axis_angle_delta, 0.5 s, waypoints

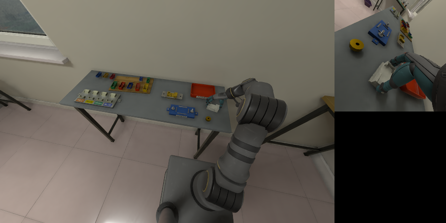R 508 -34 27, 0 0 -100, 25 97 0, 66, tips 13 0 106, 20 80 107, 5 77 105. Base. Camera 12 172 577, 58 11 -81, 19 -98 0

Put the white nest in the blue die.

position: 0.0 0.0 0.6; gripper: 5.1; thumb: -0.1 1.3 0.1; index: 0.0 -0.2 0.1; middle: 0.0 -1.2 -0.1
base: 0.0 0.0 0.0
